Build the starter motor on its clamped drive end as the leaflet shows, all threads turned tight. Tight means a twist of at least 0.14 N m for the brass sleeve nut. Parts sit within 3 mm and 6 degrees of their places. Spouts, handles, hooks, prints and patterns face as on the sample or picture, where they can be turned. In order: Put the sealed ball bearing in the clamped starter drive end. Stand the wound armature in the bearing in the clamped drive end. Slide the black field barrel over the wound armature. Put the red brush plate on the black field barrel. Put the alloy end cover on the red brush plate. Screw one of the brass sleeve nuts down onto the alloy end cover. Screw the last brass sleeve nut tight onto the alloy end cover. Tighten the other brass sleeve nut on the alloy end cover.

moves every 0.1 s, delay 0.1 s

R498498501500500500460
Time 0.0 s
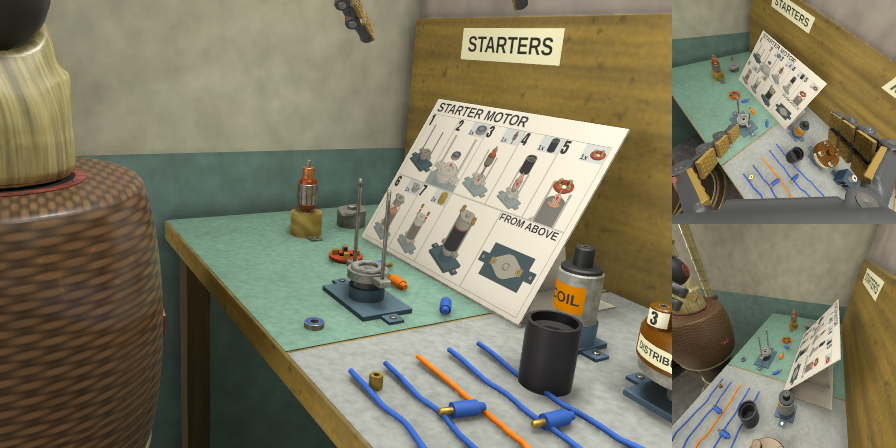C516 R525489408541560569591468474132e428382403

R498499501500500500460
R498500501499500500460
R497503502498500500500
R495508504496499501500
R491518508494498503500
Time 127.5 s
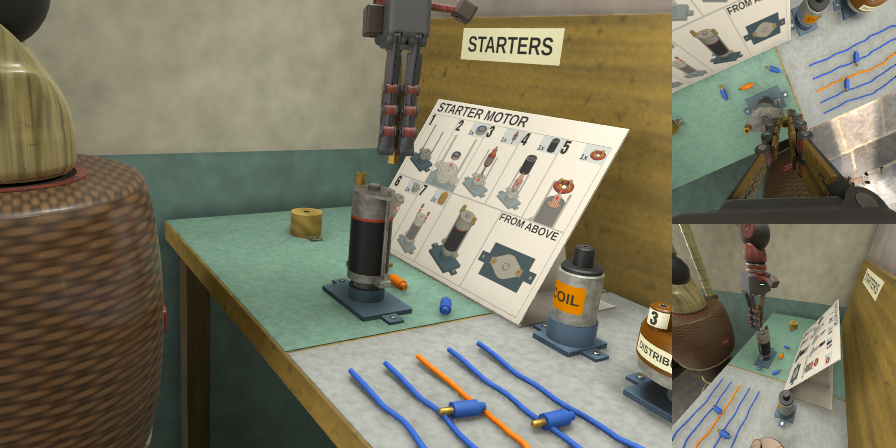C516 R521526451501599487513487402012e444393427

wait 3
R499499499
hold
R499499499499500500500
hold
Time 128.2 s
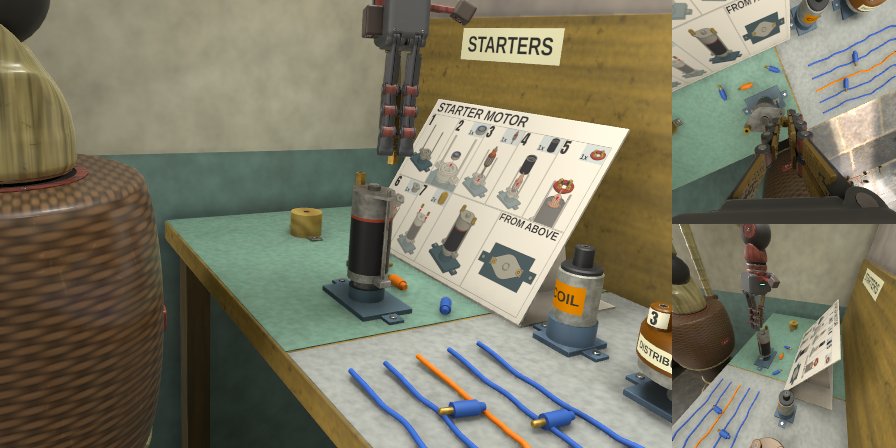C516 R521526451501599486513486402012e444393427

hold
R499499499
R499501499
R499505499
R499509499
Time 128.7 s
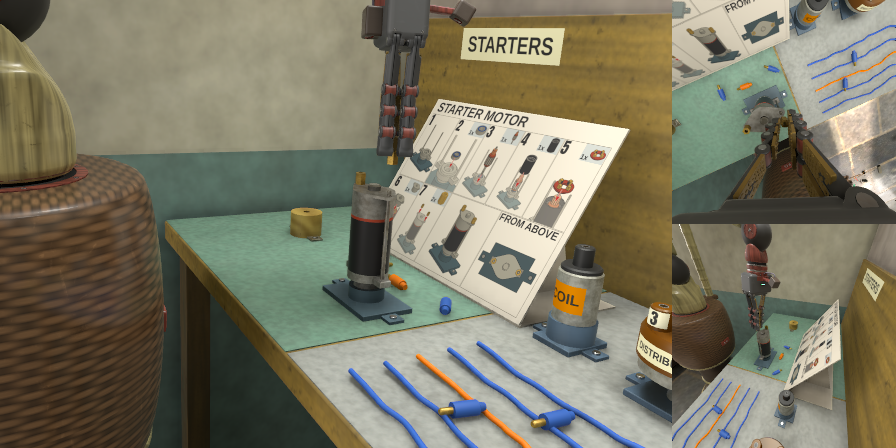C516 R521527451501599486513486402012e445393428

R499512498
R499512498
R499511499
R499509499
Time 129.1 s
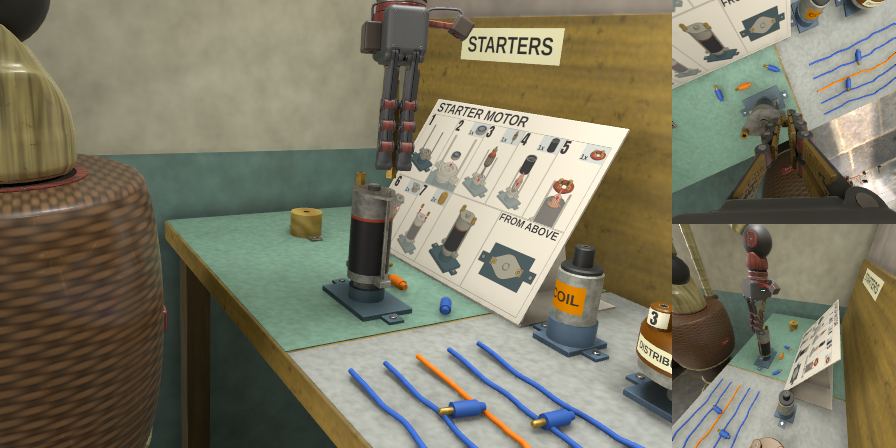C516 R521532451501599486513486402012e448395429

R499508499
R500507499
R500504499
R499501499
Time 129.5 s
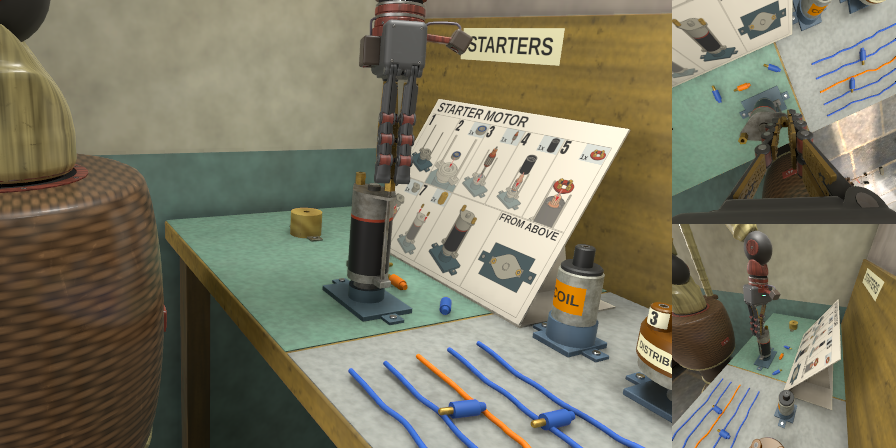C516 R521536451501599486513486402012e449396430

hold
hold
R500499499500500500518
hold
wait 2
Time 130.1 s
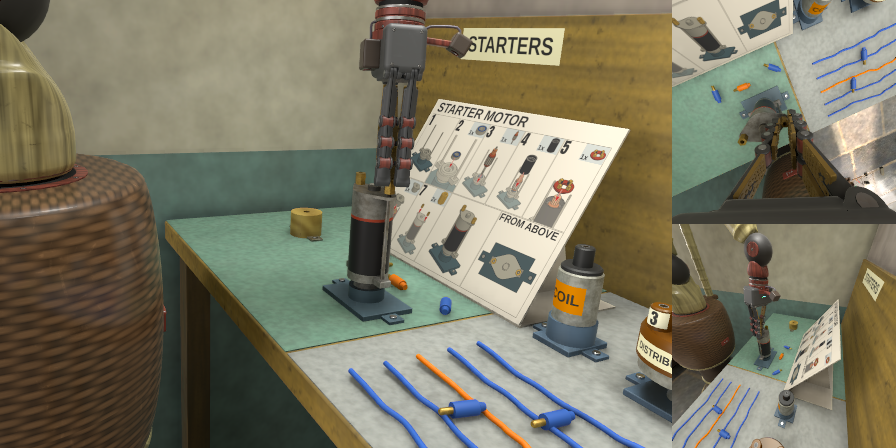C516 R521536451501599486513486402014e450397430

hold
R499499498501501500500
R499498498502501500500
R499498498503500500500
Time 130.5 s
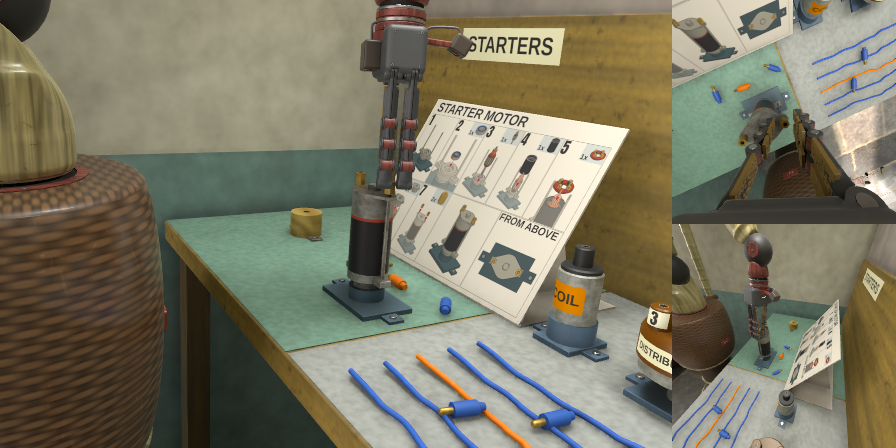C516 R521536451501599487512487401030e449396429

R499498498507499500500
R499498498511499501500
R499497497510500501500
R500497498506500500478
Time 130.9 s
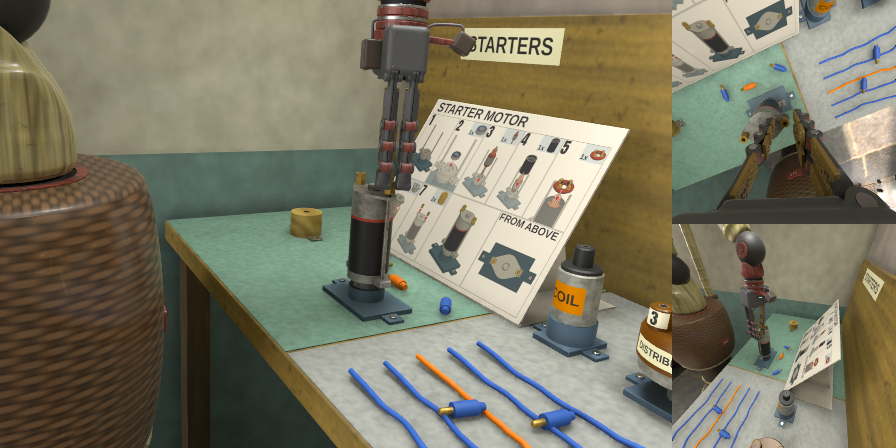C516 R521536451500600500513500401030e448395426

hold
R499499500500499500500
hold
hold
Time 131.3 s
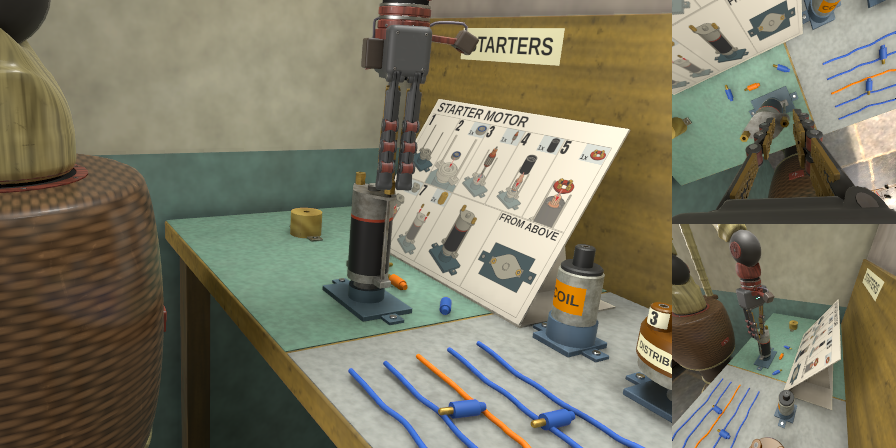C516 R521536451500600500514500401021e448395425

hold
hold
hold
hold
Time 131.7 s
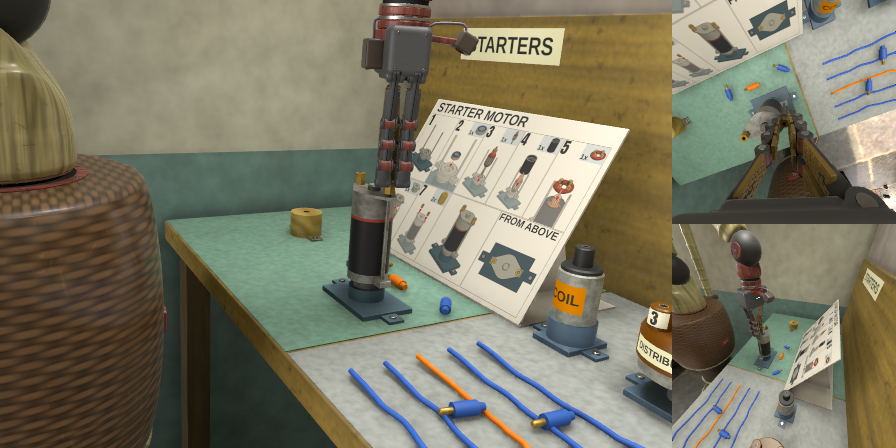C516 R521536451500600500514500401012e448395425

hold
R499499499501500500490
hold
R499500499500500500500
